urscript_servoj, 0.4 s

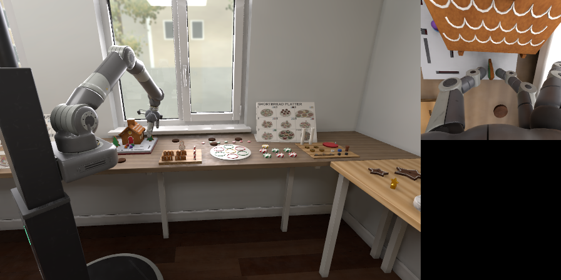R joints -25 48 4 80 -1 62 -43, 597 373 81, -12 24 -96, 71 70 8, 19, tips 0 -22 175, 30 124 158, 0 20 178, -30 124 157. Torso joints 765. Base. Camera -187 -871 505, 71 62 -32, 66 -76 -1
servoj([-0.4450, 0.8412, 0.0762, 1.3942, -0.0214, 1.0773, -0.7433])
rq_move(223)
set_thumb([0.000, -0.022, 0.175])
set_index([0.030, 0.124, 0.158])
set_middle([0.000, 0.020, 0.178])
set_ring([-0.030, 0.124, 0.157])
set_torso([0.765])
set_base([0.000, 0.000, 0.0000])

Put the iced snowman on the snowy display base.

servoj([-0.4443, 0.8028, 0.0733, 1.3821, -0.0432, 1.1429, -0.7427])
rq_move(222)
set_index([0.030, 0.125, 0.157])
set_base([0.000, 0.000, -0.0003])
